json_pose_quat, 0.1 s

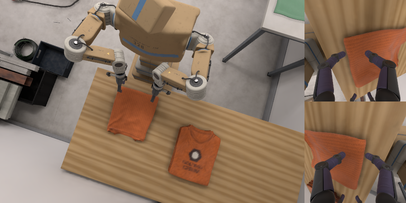R 351 -115 85, 34 2 -94, -94 -8 -34, 50, tips 0 -33 146, 0 33 146. L 347 114 84, 34 -3 -94, 94 -8 34, 50, tips 0 33 146, 0 -33 147. Base. Camera 493 142 1216, -10 -3 -99, -31 95 0
{"right": {"position": [0.351, -0.115, 0.085], "rotation": [0.126, -0.725, 0.666, -0.118], "gripper": 0.050, "thumb": [0.000, -0.033, 0.146], "index": [0.000, 0.033, 0.146]}, "left": {"position": [0.347, 0.114, 0.084], "rotation": [0.127, 0.727, 0.665, 0.116], "gripper": 0.050, "thumb": [0.000, 0.033, 0.146], "index": [0.000, -0.033, 0.147]}, "base": [0.000, 0.000, 0.000]}

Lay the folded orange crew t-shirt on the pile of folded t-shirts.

{"right": {"position": [0.346, -0.115, 0.061], "rotation": [0.158, -0.719, 0.661, -0.147]}, "left": {"position": [0.343, 0.114, 0.060], "rotation": [0.158, 0.721, 0.659, 0.143]}}
